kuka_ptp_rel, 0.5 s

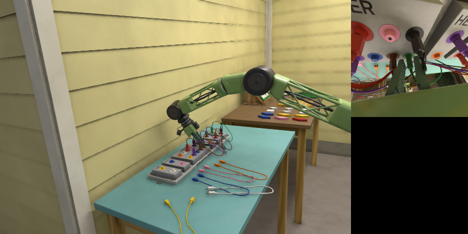R joints -5 61 55 -10 97 164, 994 35 875, -51 -21 -84, 38 -92 0, 22. Torso joints 554. Base. Camera 355 1209 1400, 55 -80 -26, -83 -55 -8

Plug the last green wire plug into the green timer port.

PTP_REL {A1 0.78, A2 -7.74, A3 4.35, A4 5.34, A5 -11.32, A6 -0.06}
